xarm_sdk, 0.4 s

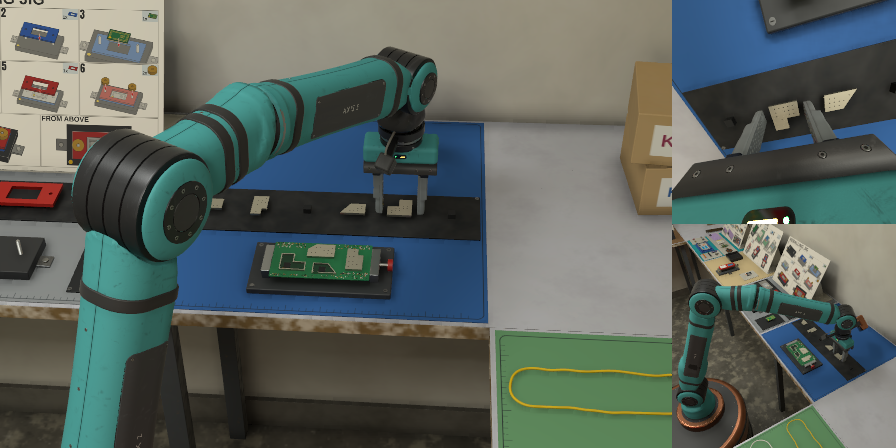R 647 -461 24, 0 0 -100, 18 98 0, 53. Camera -730 -274 1056, 79 -5 -61, -8 -100 -2
arm.set_servo_cartesian([646.9, -460.7, 23.8, 179.9, 0.2, 169.9])
arm.set_gripper_position(412)

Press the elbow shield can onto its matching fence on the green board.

arm.set_servo_cartesian([646.8, -460.1, 21.3, 179.9, 0.3, 169.9])
